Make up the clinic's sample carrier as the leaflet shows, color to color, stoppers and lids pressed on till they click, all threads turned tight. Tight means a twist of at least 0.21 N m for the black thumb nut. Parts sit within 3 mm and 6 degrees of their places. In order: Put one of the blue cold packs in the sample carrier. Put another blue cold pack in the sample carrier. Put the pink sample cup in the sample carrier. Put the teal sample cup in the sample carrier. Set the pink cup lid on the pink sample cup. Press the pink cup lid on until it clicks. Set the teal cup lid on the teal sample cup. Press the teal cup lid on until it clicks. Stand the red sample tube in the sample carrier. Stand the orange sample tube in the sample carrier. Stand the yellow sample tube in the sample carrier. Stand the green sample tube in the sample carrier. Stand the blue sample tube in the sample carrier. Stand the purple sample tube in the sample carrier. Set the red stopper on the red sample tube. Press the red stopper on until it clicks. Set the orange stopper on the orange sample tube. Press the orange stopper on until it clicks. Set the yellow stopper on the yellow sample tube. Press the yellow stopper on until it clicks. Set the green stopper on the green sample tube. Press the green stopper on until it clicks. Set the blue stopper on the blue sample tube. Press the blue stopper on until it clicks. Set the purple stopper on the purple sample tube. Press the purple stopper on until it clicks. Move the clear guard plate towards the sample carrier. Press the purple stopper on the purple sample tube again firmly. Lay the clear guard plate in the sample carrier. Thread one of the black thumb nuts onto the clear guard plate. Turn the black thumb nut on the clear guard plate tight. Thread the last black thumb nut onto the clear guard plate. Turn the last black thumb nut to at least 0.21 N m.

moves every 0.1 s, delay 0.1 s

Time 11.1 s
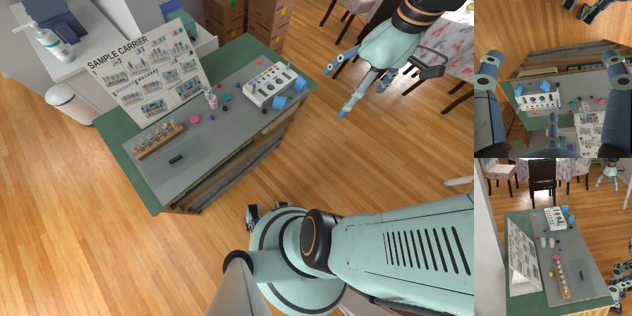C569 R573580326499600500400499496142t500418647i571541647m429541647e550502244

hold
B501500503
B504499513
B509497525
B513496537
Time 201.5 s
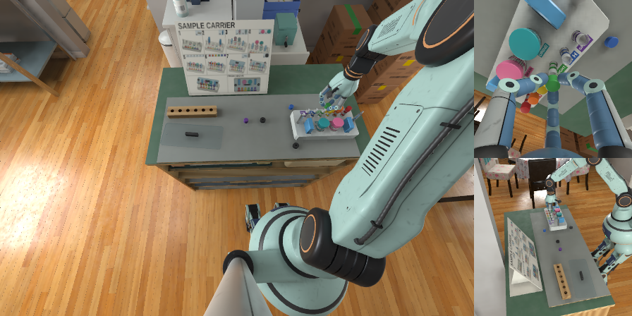C569 R597638362500600500486500599017t500483646i514508647m485509646e570526296

R500506500
R500506500
R500505500
R500505500
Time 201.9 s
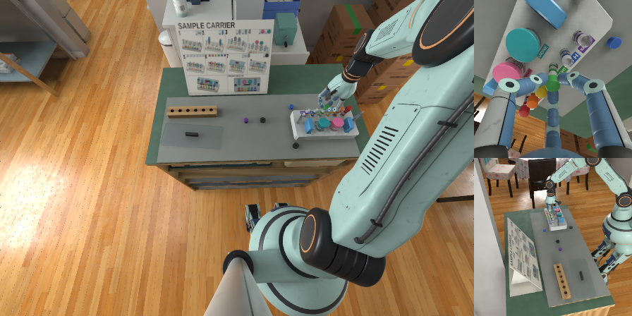C569 R597640362500600500486500599017t500483646i514508647m485509646e570527297

R500506500
R500506500
R500506500
R500505500
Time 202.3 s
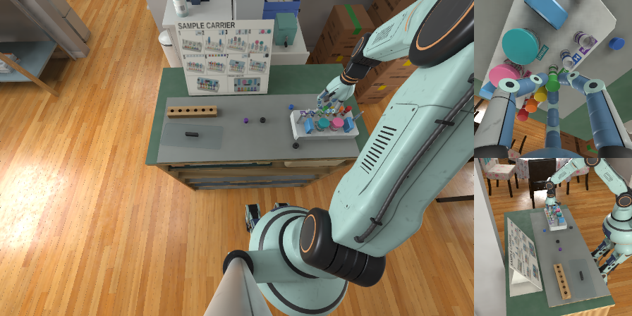C569 R597643362500600500486500599017t500483646i514508647m485509646e571528298

R500503500
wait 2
Rt500503499i496498498m504498498
Rt500500501i499500500m501500500
Rt500498500i502501500m498501500
Rt500496500i504502500m496502500
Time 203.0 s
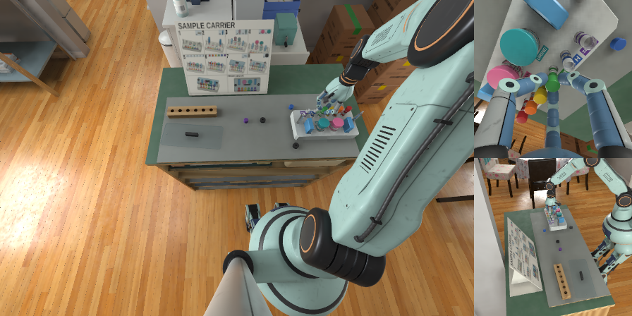C569 R597643362500600500486500599020t500482647i515509647m484509647e571528299

Rt500496499
hold
Ri503502500
Rt500499500i502501500
hold
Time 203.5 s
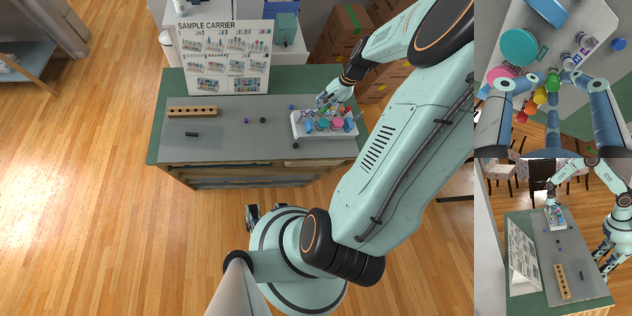C569 R597643362500600500486500599028t500478646i519511647m481511646e571528299

hold
R500493500
R500487500i498499499m501500500
R500488500t500505498i492495496m507496497
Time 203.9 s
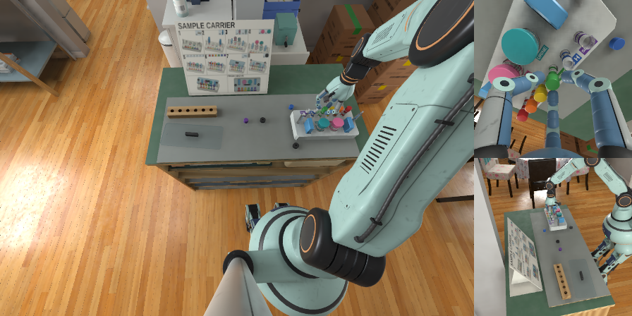C569 R597640362500600500486500599028t500478646i519511647m481511646e570527297

R500493500t500501500i499499500m501500500
R500497500t500507497i491495496m509495496
Rt500512495i485491492m515491492
Rt500501500i498499500m502499500
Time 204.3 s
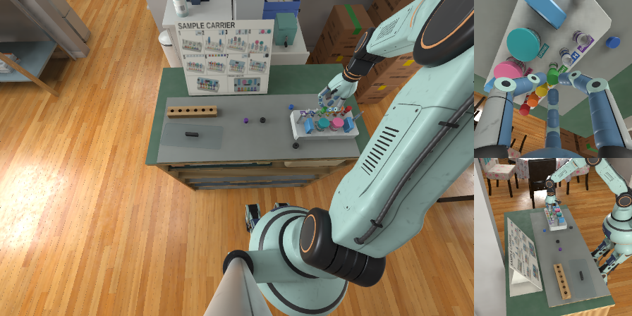C569 R597639362500600500486500599010t500485643i510506643m489506643e570526297

Rt500504499i494497498m506497498
Rt500497504i504503505m496503505
Rt500499503m498501504
Rt500499503i502501504m498501504
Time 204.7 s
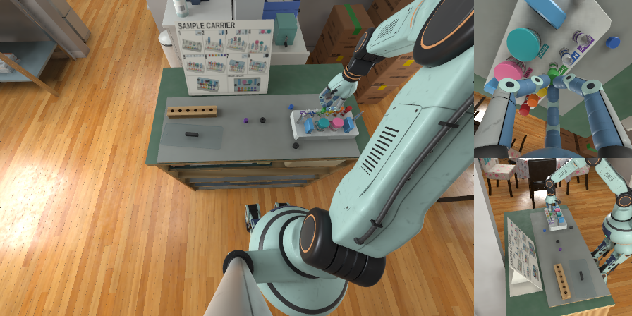C569 R597639362500600500486500599009t500485646i510505645m490506645e570526297

Rt500503501i499500502m501499502
Rt500505500i498499501
Rt500509496i490494494m511494494
Rt500501500i498499499m502499499
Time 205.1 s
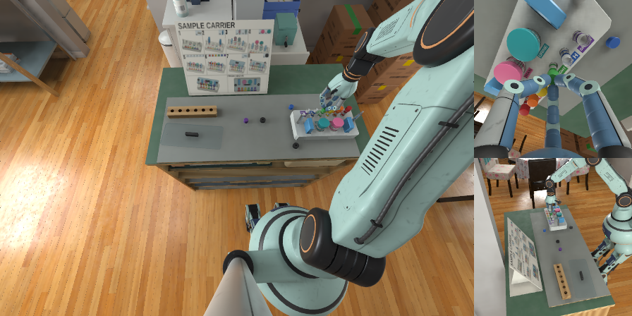C569 R597639362500600500486500599002t500490646i508504646m492505646e570526297

R500504500t500500501i501501500m499500500
R500508500
R500511500i501501501
R500513499m499501501
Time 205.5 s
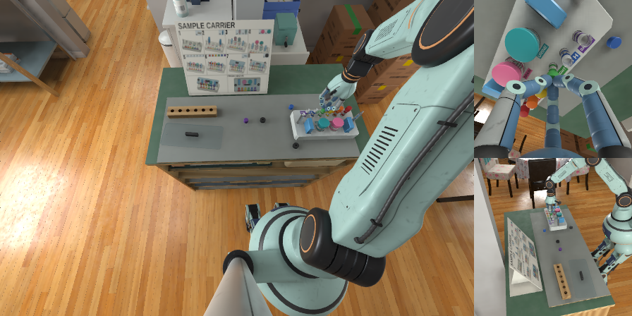C569 R597640363500600500486500599002t500490647i508504645m492504645e571527298

R500513499i501501502
Rm498502502
hold
Ri502502503
Rm498502503
R500508500
R500502500t500493500i509506503m491506503
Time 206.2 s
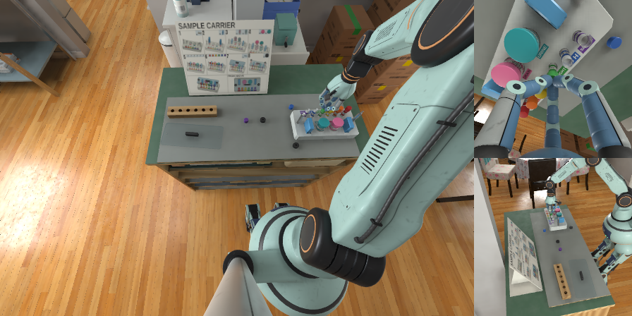C569 R597640363500600500486500599001t500490647i507504646m493504646e571527298

R500495500t500485499i516510502m484511502
R498487501500498500500t500488500i518511502m482511502
R485485510500488500500t500494500i510505500m490506500
R470490520500478500500i501500499m499500499
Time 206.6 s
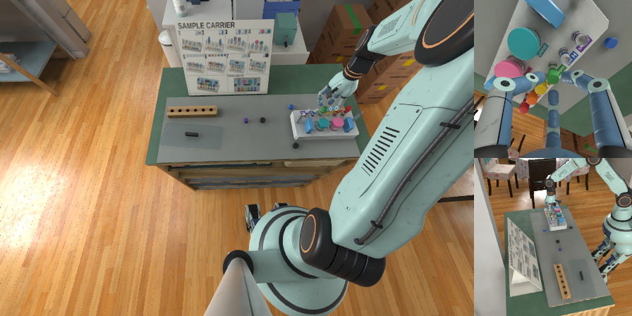C569 R594635364500600500478500598034t500477647i522514648m477514648e569525296

R461500526500474500500i497498499m503497499
R459507527500473500500i497498499
R461515525500473500500
R465522523500473500500m501499500
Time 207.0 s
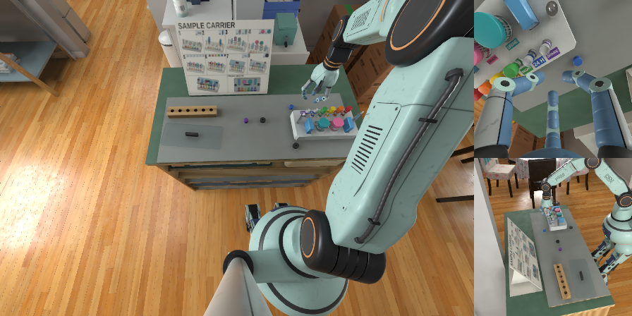C569 R577638375500600500441500581029t500478647i520512647m480511647e562530303

R473529518500475500500
R483532511500479501500
R491528506500483501500
R496521502501488500500
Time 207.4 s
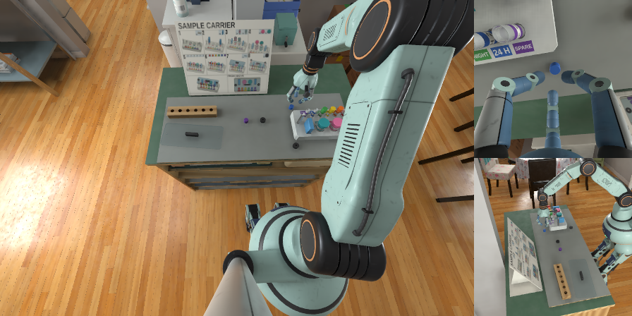C569 R569651381500600499418501557029t500478647i520511647m480511647e559539310

R499511500501494500500
R500503500
hold
hold
R500507500
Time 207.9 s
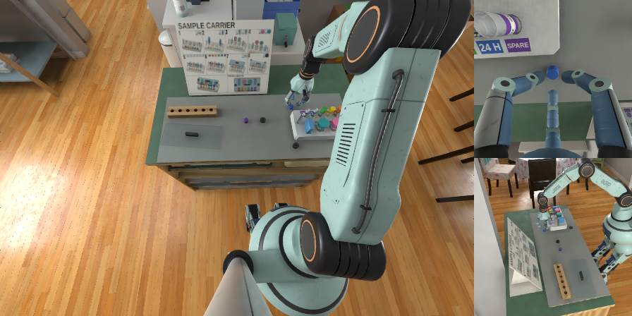C569 R568654381500600500415500553029t500478647i520511647m481511647e559540312

R501514500
R500516500
R500515500
R500512500
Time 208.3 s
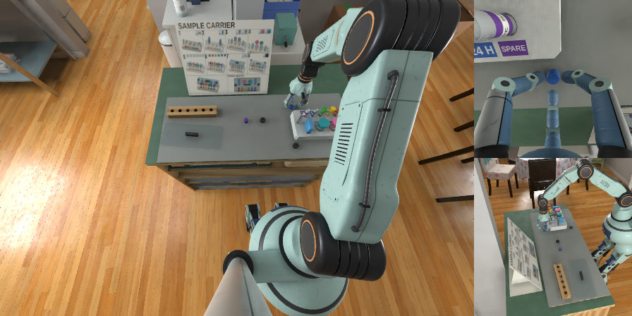C569 R568659381500600500415500553029t500478647i520511647m481511647e560544314

R500508500
R500503500
hold
Rt500505500i496497500m505497500
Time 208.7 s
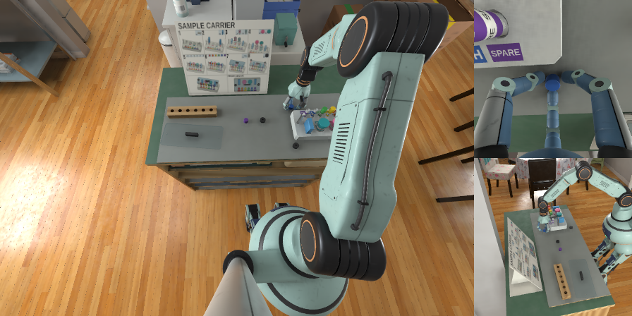C569 R568662381500600500415500553029t500478647i520511647m481511647e560545315

hold
Rt500505500i496498500m505497500
Rt500505500i495498500m506497500
Rt500501499i499500499m502499499
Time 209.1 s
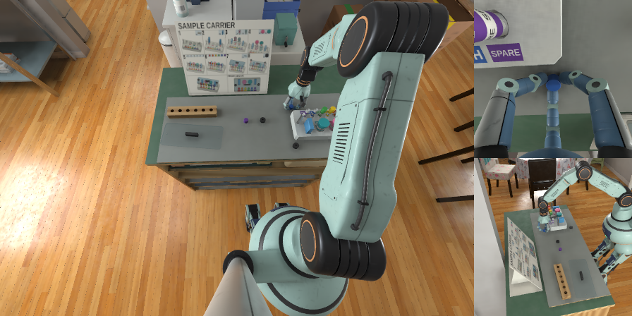C569 R568662381500600500415500553020t500482647i516509647m484509647e560545315

Rt500504498i495497497m506497497
Rt500507496i491495495m510495494
Rm509495495
hold
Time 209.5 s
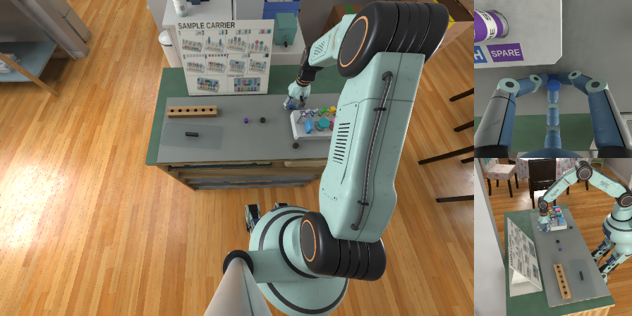C569 R568662381500600500415500553018t500483646i516509646m486508647e560545315

hold
R500497500t500504499i495497498m505497497
R500493500500501500500
R501485499500506500500
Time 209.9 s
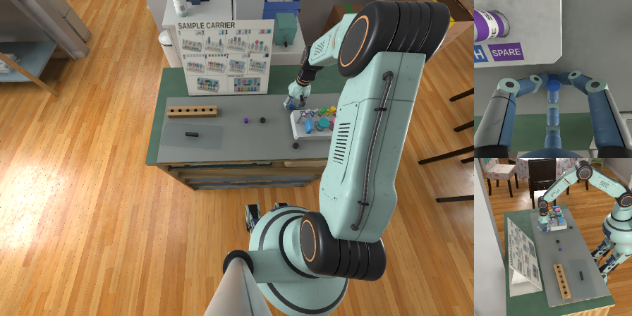C569 R568661381500600500415500553018t500483647i516509646m486508646e560544314

R502476498500513500500t500504498
R506464494500522500500
R512456488500528500500
R520459481500530500500
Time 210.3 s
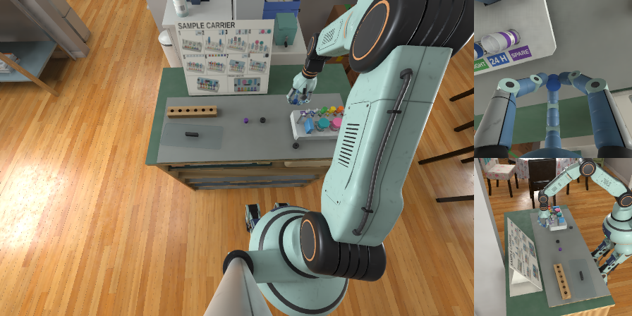C569 R571646378500600500436500577018t500483646i516509646m486508646e560535307

R526467475500530500500t500505498i493496497m507496497
R528478472499527500500t500506497i492496496
R528487472499524500500m508495496
R523494477499519500500t500505498i493496497m507496497
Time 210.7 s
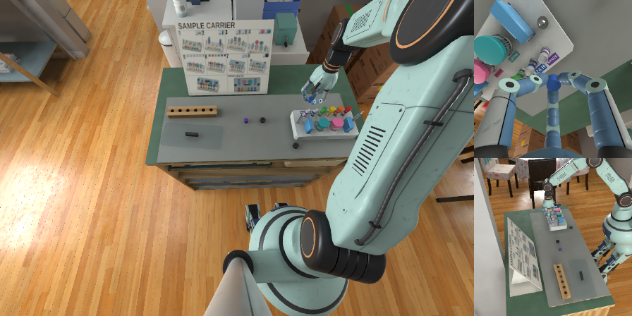C569 R583635366500600500473500596017t500484646i515509646m486508646e564525296

R517498484499514500500t500504498i494497497m506496497
R509500492i495497498
R502500498500502500500
Rm506497498
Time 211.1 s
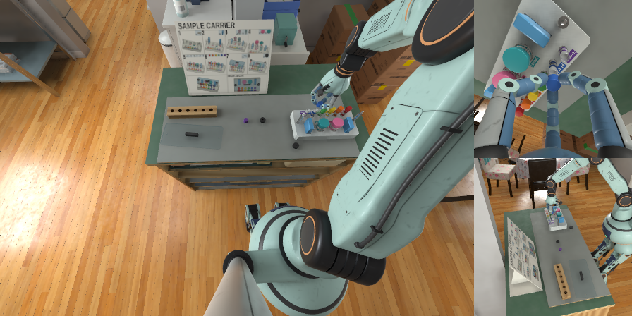C569 R588635362500600500486500599018t500483646i515509646m485508646e566523294

hold
R500501500
R501502500
R501502501
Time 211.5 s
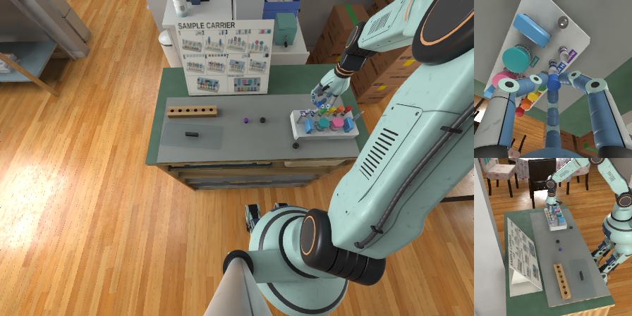C569 R588635362500600500486500599018t500483646i515509646m486508647e566523294

R501503501
R501503500
R501504500
R500504500
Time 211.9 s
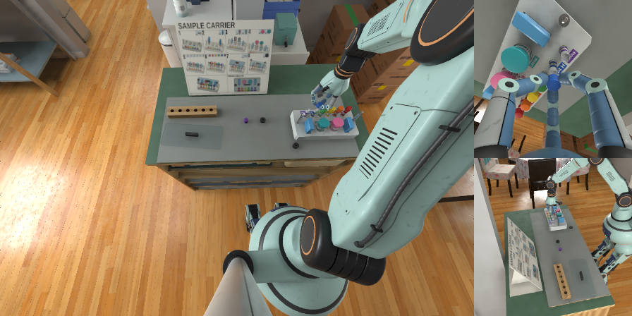C569 R588636362500600500486500599018t500483646i515509646m486508647e566524295

R500505500
R500505500
R500505500
R500504500
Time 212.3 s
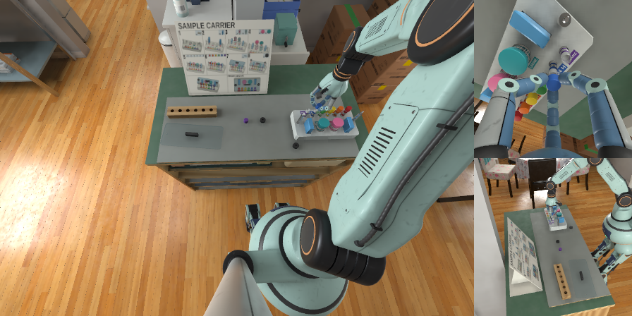C569 R588638362500600500486500599018t500483646i515509646m486508647e566525296

R500505500
R500505500
R499505500
R499505500
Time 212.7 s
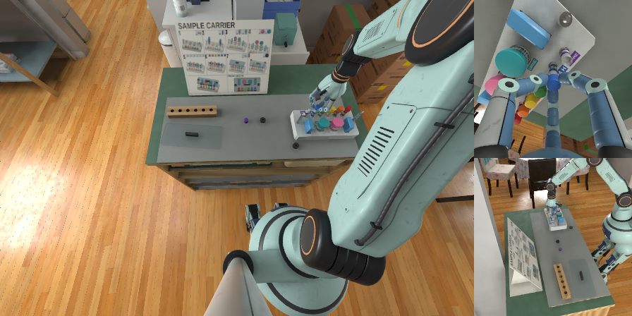C569 R588641362500600500486500599018t500483646i515509646m486508647e567525297

R500505500
R500504500
R500504500
R500505500
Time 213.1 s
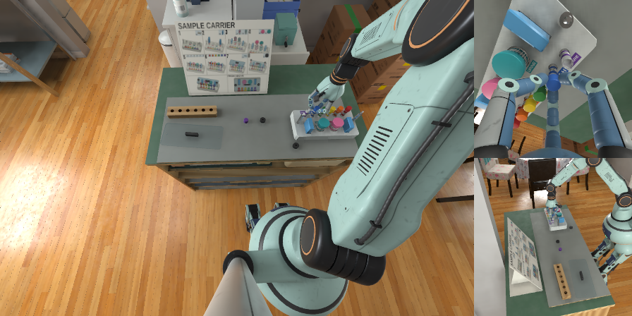C569 R588643362500600500486500599018t500483646i515509646m486508647e567526298

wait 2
Rt500503499i496497498m505497497
Rt500501499i499499499m502499499
Rt500499500i501501500m499501500
Rt500497500i503502500m497502500
Rt500496500i503502500m496502500
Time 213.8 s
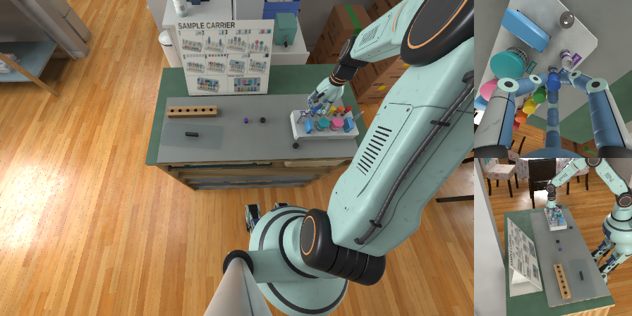C569 R588643362500600500486500599020t500482646i517509646m485509647e567527298

hold
Rm497502500
hold
Rt500499501
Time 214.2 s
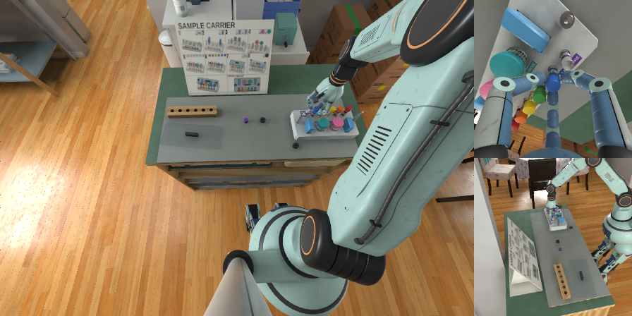C569 R588643362500600500486500599028t500478646i519511646m480511647e567527298

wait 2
R500493500
R500488500t500501500m501500500
R500488500t500505498i495497498m506496497
R500492500t500502500i499499501m502499500
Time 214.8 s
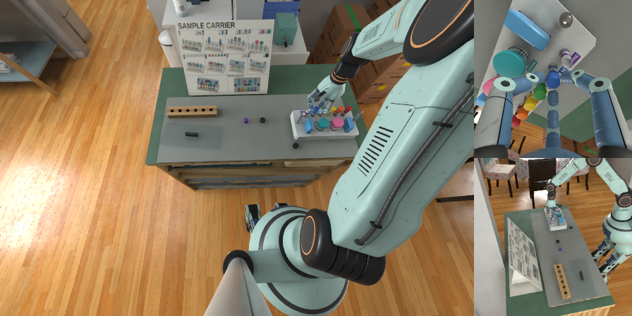C569 R588640362500600500486500599028t500478647i519511646m481511647e566525296

Rt500506498i494497498m507496497
Rt500499501i502501501m498501501
Rt500504501i497498501m502499501
Rt500503501m501499502
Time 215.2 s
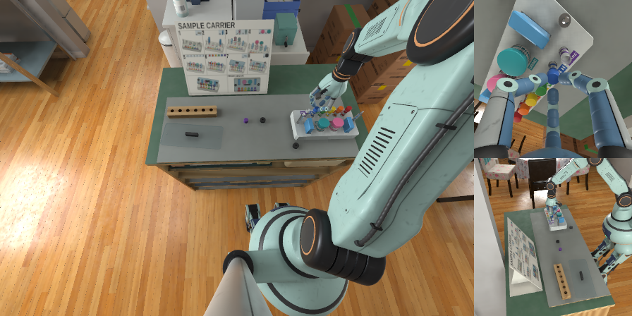C569 R588639362500600500486500599020t500482646i516509646m485509645e566525296

Rt500505500i497498501
Rt500506500i495497500m504498500
Ri495497500m505497500
Ri495498500m505497500
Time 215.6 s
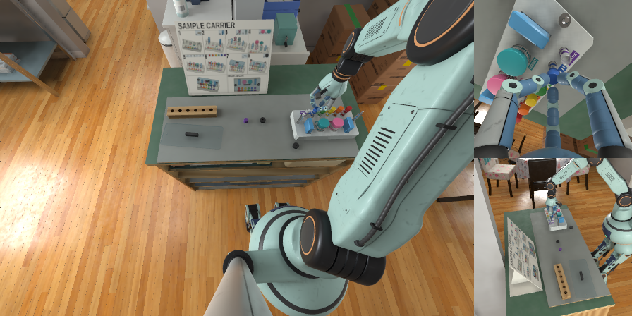C569 R588639362500600500486500599011t500488647i513507647m487507647e566525296

Rt500506497i492496496m508495496
Rt500501500i498499500m502499500
hold
R500504500t500498501i501501501m499501501
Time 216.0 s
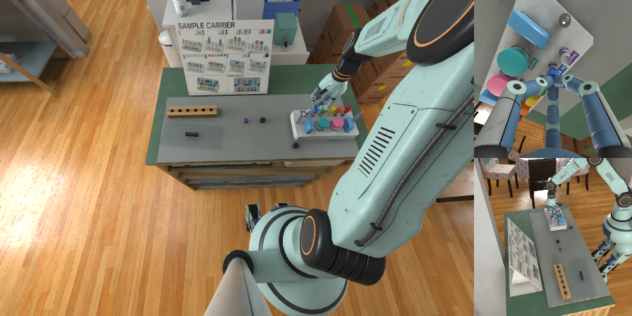C569 R588639362500600500486500599002t500491646i508505646m492504646e566525296

R500508500
R500511500
R500514499
R499514499i501501501
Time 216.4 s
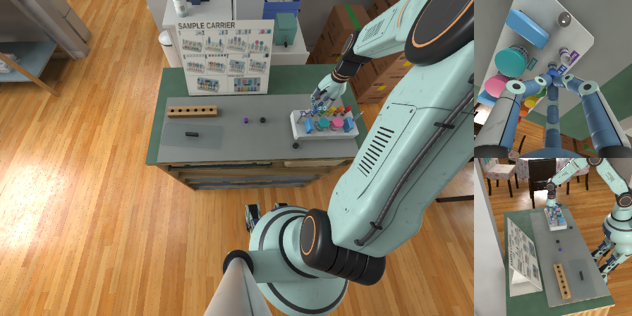C569 R588640363500600501486499599003t500489647i508504645m492504646e567525297

Rt500501500i502501502
Ri502502502m499501502
Rt500503499i498499500m502500500
Rt500507497i493496497m507497497
R500512499t500510495i489494494m511494494
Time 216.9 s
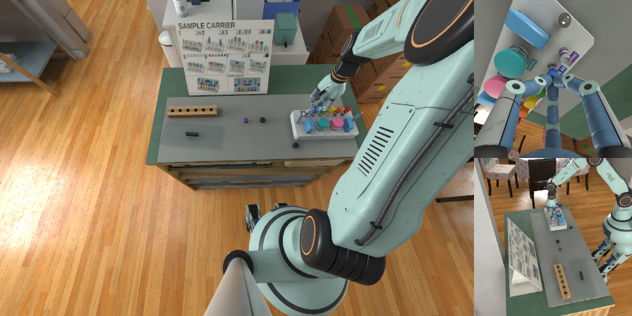C569 R588640363500600501486499599003t500490647i508504645m492504645e567525297

R500508500
R500502500i492495495m508495495
R500493500t500503497i497498497m503498497
R497485500500499500500t500493500i506504501m494504501
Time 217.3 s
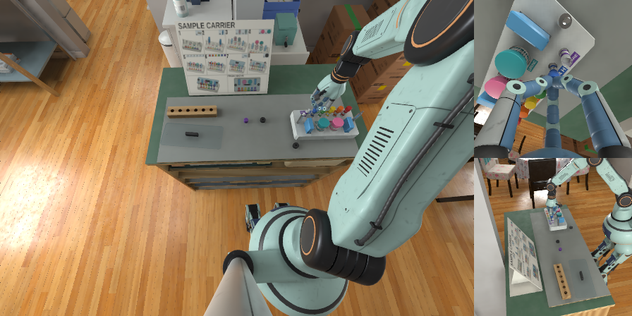C569 R588640362500600500486500599000t500492645i506503644m494503644e566525296

R483481500500496500500t500487501i512508502m488507502
R466483500500492500500t500487502i512507503m488507503
R455490499500490500500i509505502
R452496499500490500500
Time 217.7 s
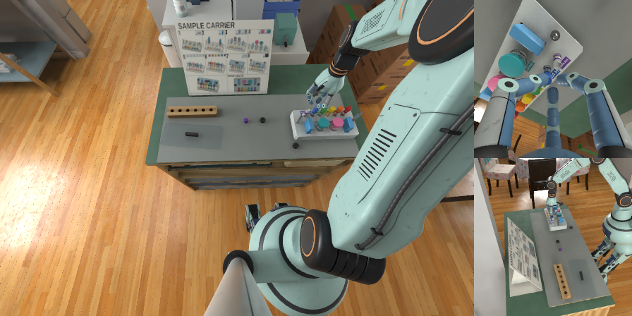C569 R578633362500600500478500597022t500480646i516509646m484509646e560521292

R452500499500491500500
R451501499500491500500
R451502498500490501500
R451502499500490501500
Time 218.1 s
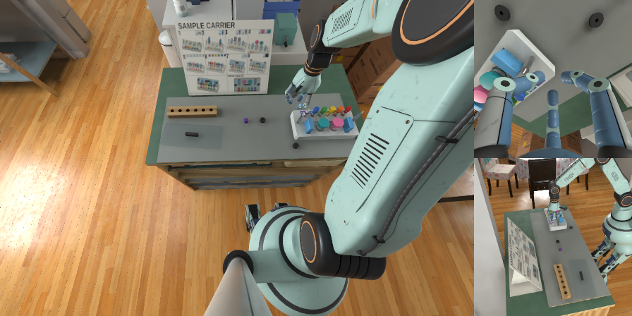C569 R556633361501600500464500593027t500478647i519511647m481510647e552519291

R451504499500490501500
R451506499500490501500
R452509499500490500500
R454512499500491500500
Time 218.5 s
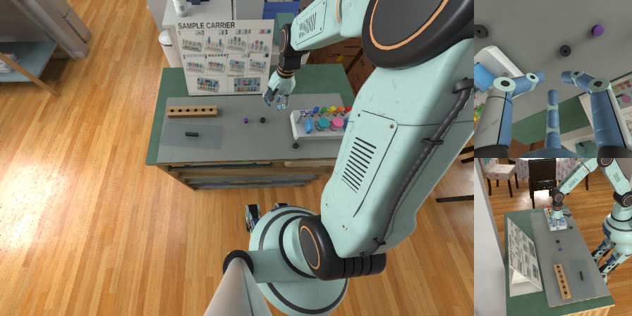C569 R534635361500600500450500586027t500478647i519511647m481511647e544521292

R456517499500491501500
R459522499500491501500
R467527499500491501500
R476530499500492501500
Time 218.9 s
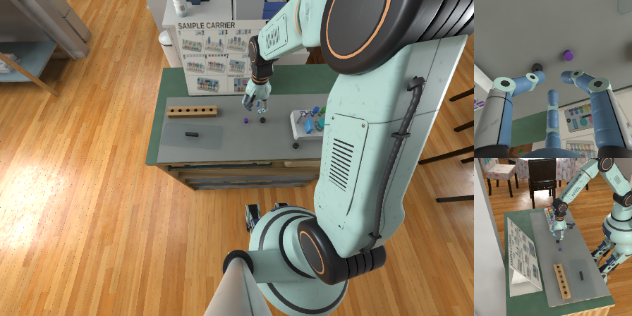C569 R516643361501600500438500579027t500478647i519511647m481511647e536526298

R486527500500494501500
R494520500500496500500
R499511500500498500500
hold
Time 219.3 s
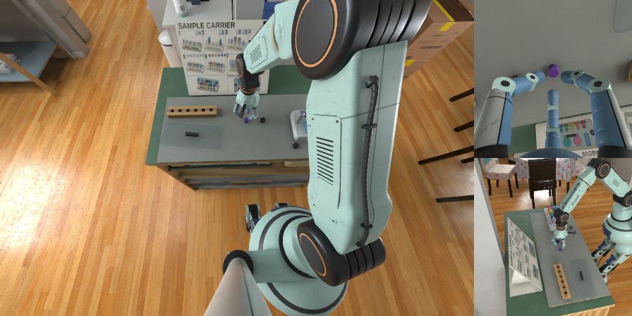C569 R510653360501600500432501573027t500478647i519511647m481511647e532531302

hold
R500500499
R500502500
R500507500500499501500
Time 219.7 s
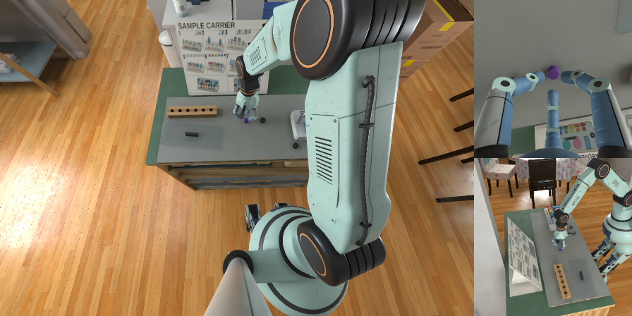C569 R510654360500600500432500573027t500478647i519511647m481511647e533531302

R500513500
R500516500
R500515500
R500512500
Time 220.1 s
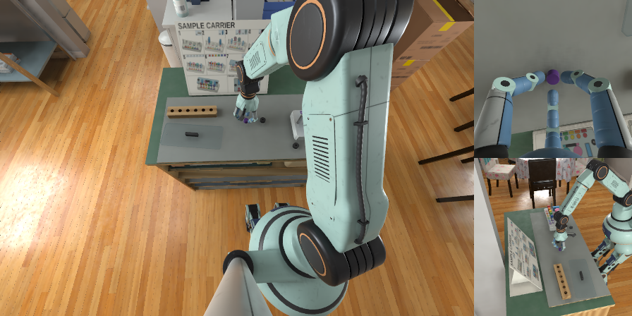C569 R510659360500600500431500573027t500478647i519511647m481511647e532535305

R500508500
R500504500501500500500
hold
hold
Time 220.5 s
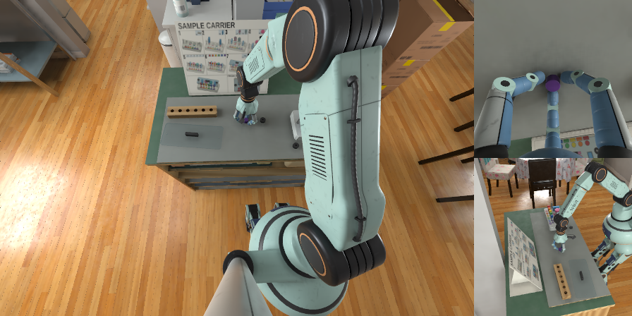C569 R510662361500600500431499573027t500478647i519511647m481511647e532536305

Rt500505500i495497500m505498500
hold
Rt500505500m505497500
Rt500506500i495497500m505497500
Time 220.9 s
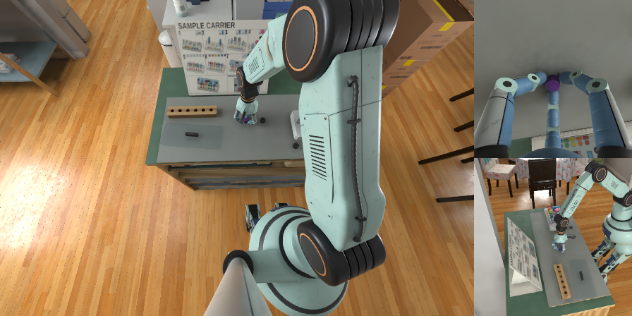C569 R510662360500600501431499573020t500481647i516509647m484509647e532536305

Rt500503499i496498498m504497498
Rt500506496i492495495m508495495
Rt500507496i491495494m509495494
hold
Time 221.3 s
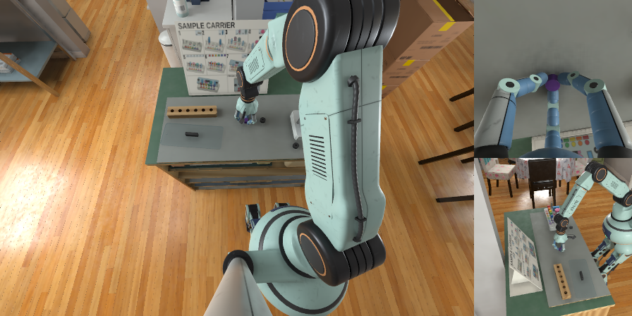C569 R510662360500600500431499573017t500483646i514508646m486508647e532536305

Ri492496496
Rm508495496
hold
hold
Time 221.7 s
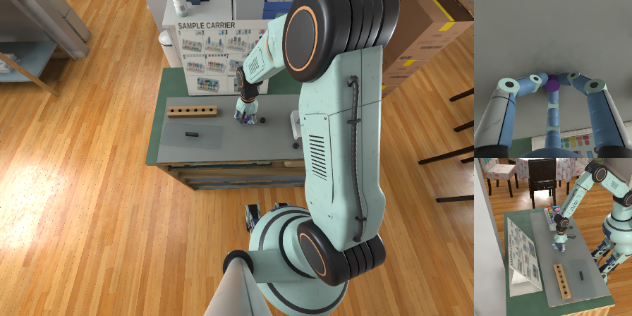C569 R510662360500600500431499573017t500483646i514508646m486508646e532536305

R500497500
R500493500
R502485500
R505476500
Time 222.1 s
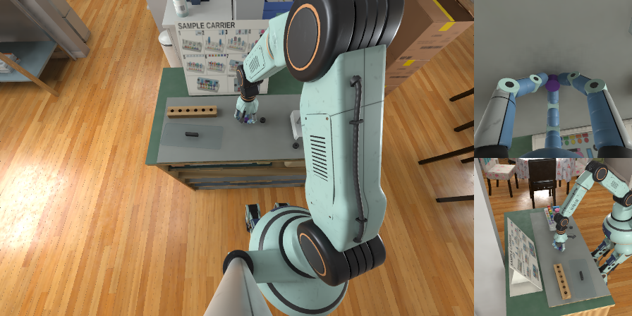C569 R511659360500600501431499573017t500483646i514508646m486508646e532534304

R516467500
R528461501
R539465501
R546473501
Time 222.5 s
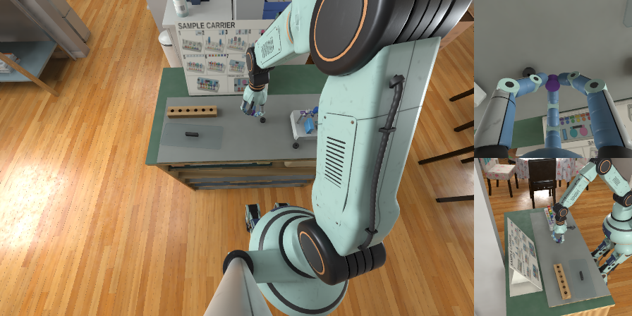C569 R522644361499600501431499573017t500483646i514508646m486508646e539525297

R550480502
R551486501499500499500
R552490501
R553492501
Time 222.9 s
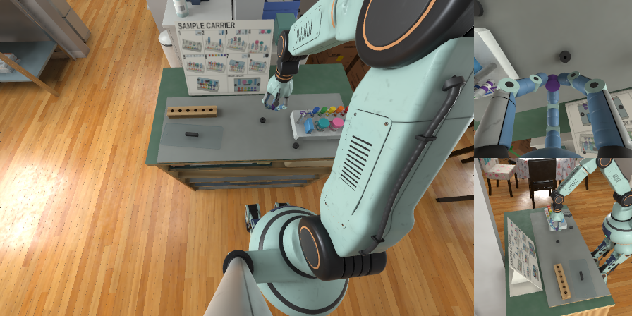C569 R545637361499600500431499572017t500483646i514508646m486508646e549521293

R554494501i493495497
R554497501
R549499501
R543499501
